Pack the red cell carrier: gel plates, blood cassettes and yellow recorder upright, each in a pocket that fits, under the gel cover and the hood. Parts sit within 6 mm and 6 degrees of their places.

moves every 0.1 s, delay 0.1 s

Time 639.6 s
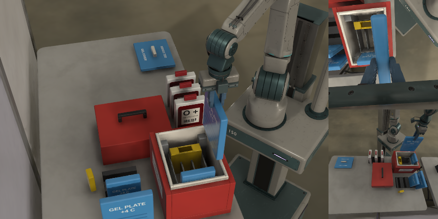C544 R541745504500600500598500521024e597669570

R500531499
R500529500
R500528501
R500528501
R500527501
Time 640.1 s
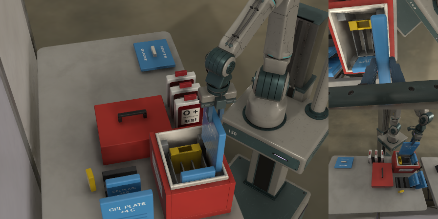C544 R541764504500600500598500522024e594668563

R500527500
R500527500
R500528500
R500533501
R500538501
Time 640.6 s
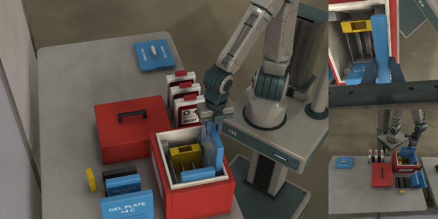C544 R541779504500600500598500522024e591667555

R500537500
R500531500
R501521501
R501511501
R500503501
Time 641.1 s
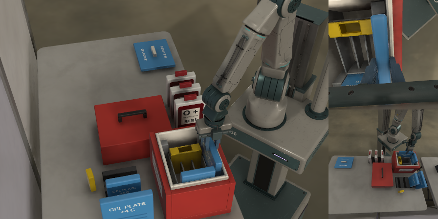C544 R541796504501600500598499522024e584669537

R500501500500501501500
hold
hold
R499500500500500500500
R499502500500500500520
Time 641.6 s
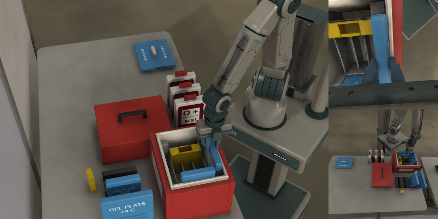C544 R541796504500600500598500522024e584669537

hold
hold
hold
hold
hold
R501486500
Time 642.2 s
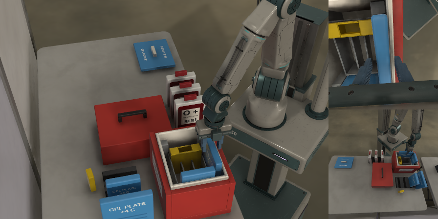C544 R541797504500600500598500522044e584669536

R499472499500501500500
R490466496500506500500
R479469491500513500500
R465480485500521500500
R455490481500527500500
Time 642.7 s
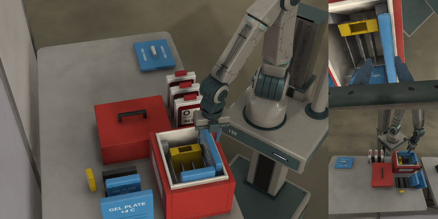C544 R535783501500600500600500508044e586668542

R449499478500530500500
R448503477500531500500e477514448
R449505478500531500500
R450506478500531500500
R449508479499531500500
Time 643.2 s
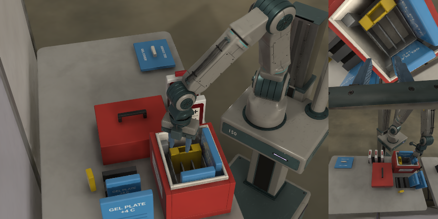C544 R511782491500600500591500459044e575674521

R449509479499530501500
R450510478500530501500
R450511478500530501500
R451511479499530500500
R454510481499528500500
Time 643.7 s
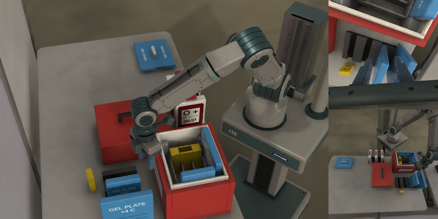C544 R483787479500600501554500416044e558690501

R464508485499522501500e476531481
R475505489500515501500
R488502494500508501500
hold
R500500500499500500500
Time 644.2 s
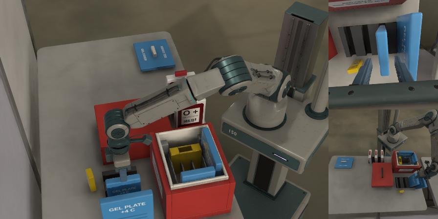C544 R466791472500600500521500402044e546704492

R500499500
hold
hold
hold
R500513500
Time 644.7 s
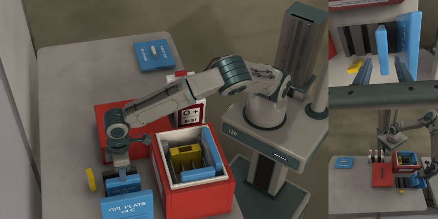C544 R466791472500600500520500402044e546704493

R501526500500499500500
R501528500
R500520500
R500510501
R500503500
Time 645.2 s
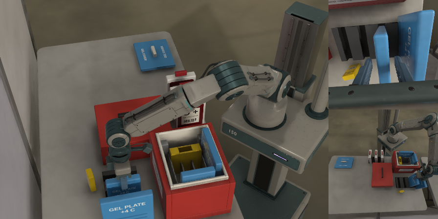C544 R466801472500600500521500402044e544707491

hold
hold
hold
R500500500500500500460
R500500500500500500460
R500500500500500500471
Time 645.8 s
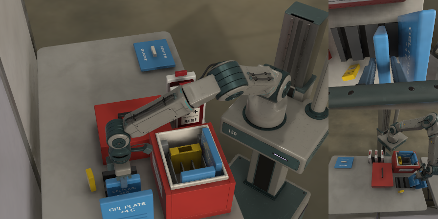C544 R466802472500600500521500402024e544707491

hold
R500498500
R500488500
R500473500
R500454500
R500440501
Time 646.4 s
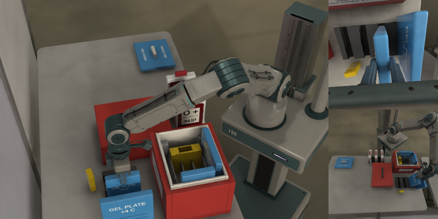C544 R466794472501600500521500402024e545706492

R502433502e513479512
R506432506
R514436514
R522441524
R532451534
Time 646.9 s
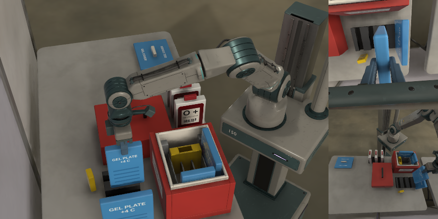C544 R471761477500600500521500402024e553693500

R539461540
R544473545
R546481548500500500500
R547489549
R548493549
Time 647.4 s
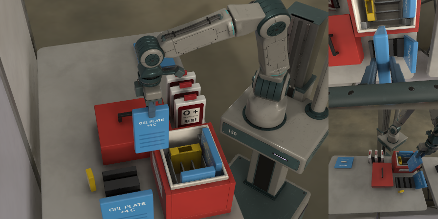C544 R493745499499600500521500402024e574674521

R548497549
R546499547
R537499538e517502574
R526499525e511506551
R513499512
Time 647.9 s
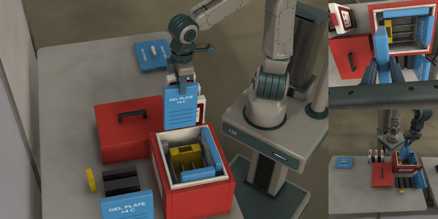C544 R515744523499600500522500402024e590668562

hold
hold
R500499499
R501501500
R501512501
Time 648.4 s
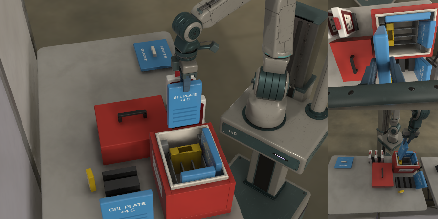C544 R517744524500600500522500402024e591669569

R500524501
R500531501
R500531500
R500529500
R500529501
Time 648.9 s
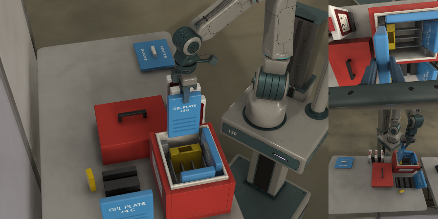C544 R517758524500600499522499402024e590668564

R500529501
R500528500
R500528500
R500529500
R500534501
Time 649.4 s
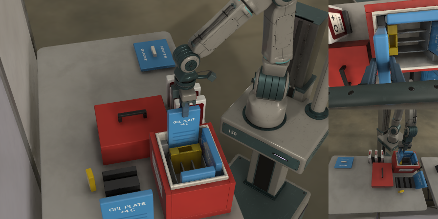C544 R517775524500600499522499402024e586667552

R500538501
R500538501
R500533501
R500522501e487508472
R500512501e492506482
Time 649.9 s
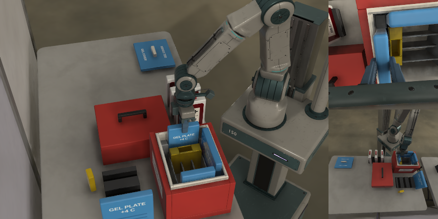C544 R517794524500600499522499402024e578671530

R499505501e497503492
Re499501499
hold
hold
R500500501
R500501501501500501520
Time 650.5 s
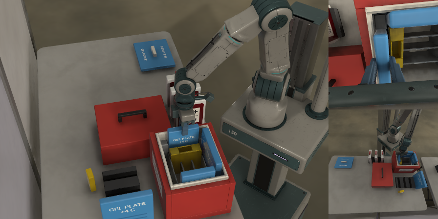C544 R517796524500600499522499402024e576672526

hold
R500500500
hold
hold
R500500500
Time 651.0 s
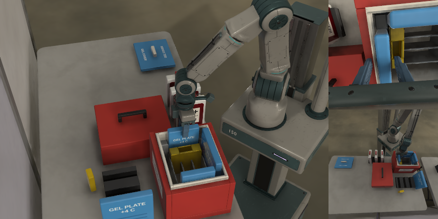C544 R517796524499600500522500402044e576672526

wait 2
R500486500
R499472498
R495466490
R489468479
R479479463500501499500
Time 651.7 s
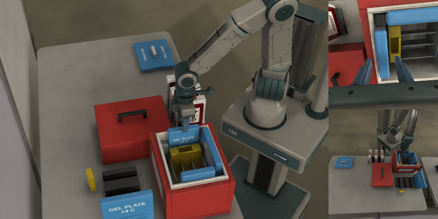C544 R517787523499600500522500402044e581670533

R473490452
R470501446
R470505445
R470508446
R469510446e479528456
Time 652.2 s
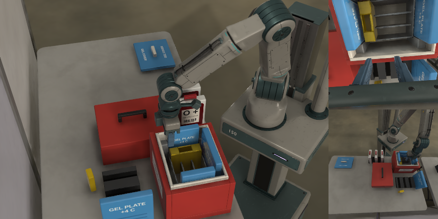C544 R503782498500600500521500402044e575676514

R470511446e478531459
R470512447e477532464
R470512448e476534468
R472512451
R478510461499500500500
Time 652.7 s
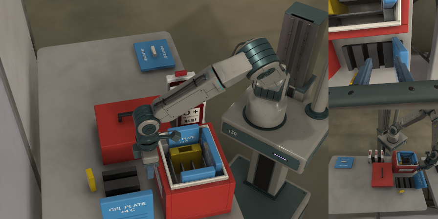C544 R486787470500600501521501402044e562693493

R485507474
R492503487
hold
hold
hold
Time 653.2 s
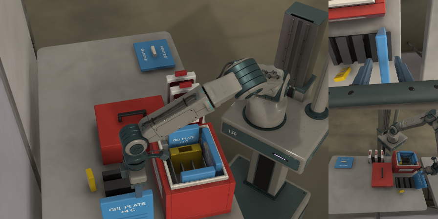C544 R479790457500600500521500402044e556702487

hold
R490504498
R480509496500499500500
R477518495
R482523496
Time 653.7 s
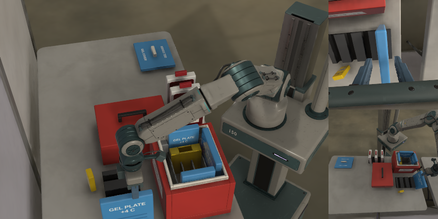C544 R475792457500600500521500402044e552706487

R491521498
R497516500
R500509501
R500503500
hold
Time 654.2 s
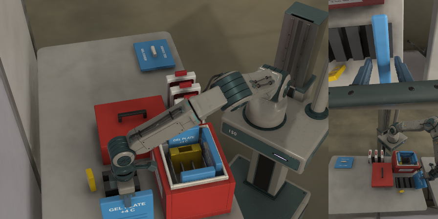C544 R470801456500600500521500402044e547712485

hold
R500499500500500500460
R500499500500500500460
R500500500500500500462
hold
R500494500
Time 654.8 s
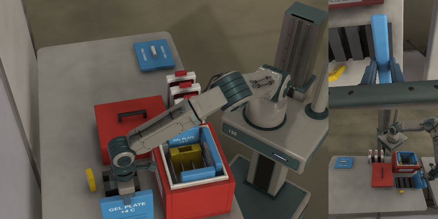C544 R470801455500600500521500402024e547712485

R500484500
R500467500
R500451501e508484507
R500440501
R501436501500498501500
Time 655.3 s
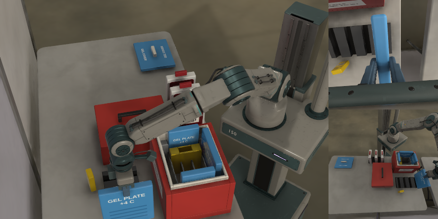C544 R470786456501600500521500402024e548708487

R504436505499494501500
R508440510499490501500
R512447515500484500500
R516456520500478500500
R519465523499475500500
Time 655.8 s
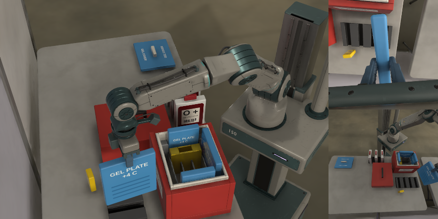C544 R474756460501600501540500408024e553697495

R522472526499472501500e523472523
R523479527500471500500
R523484527501470500500
R523488528500470500500
R524492528500469500500
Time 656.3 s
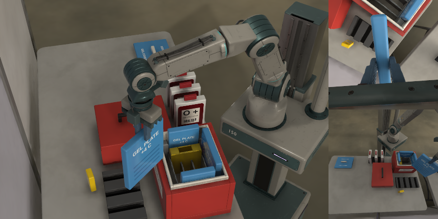C544 R486745474500600500582500442024e565682509

R524494529500469500500
R523496528500469500500
R523496528500470499500
R523497528500471499500
R520498524500474500500
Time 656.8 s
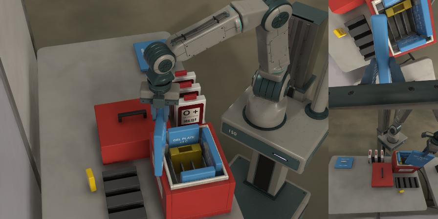C544 R499744490500600500600500496024e575672527

R515497518500481500500
R509497510500489500500
R503498504500495500500
hold
hold
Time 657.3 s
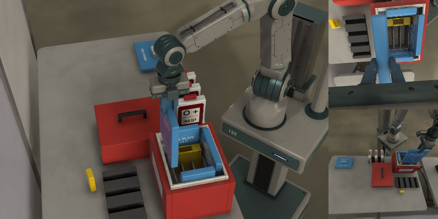C544 R504744496500600500598500522024e581669536

hold
R501511499
R501524498
R501530499
R501529500
R501529501
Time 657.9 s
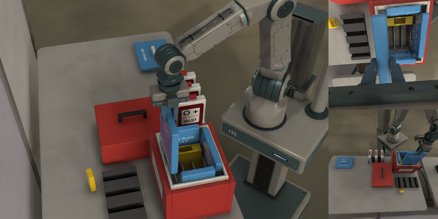C544 R504753496500600500598500522024e579670534

R500528500
R500527500
R500526500
R501529500
R500529500
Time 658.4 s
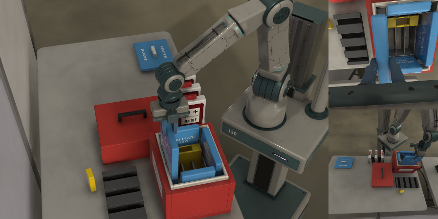C544 R504769496500600500598500522024e576671529

R500533500e490508480
R501537500e488510478
R501536499501501500500e486510481
R501530500e486510485
R500521500
